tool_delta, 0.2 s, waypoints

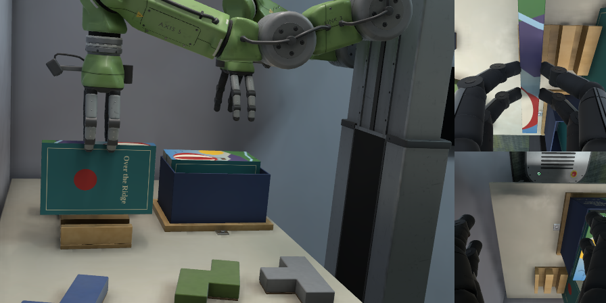R 30 168 1370, 0 100 0, 32 0 -95, 126, tips 18 -74 147, 18 74 147, -18 74 147, -18 -74 147. L -202 190 958, 0 100 0, -27 0 96, 17, tips 19 17 146, 18 -17 146, -18 -16 146, -18 17 146. Camera 372, 2 19 98, 100 -9 0

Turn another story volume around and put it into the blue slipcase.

R500500500 L486506417499500489485t500474486i500537478m500537478r500464479
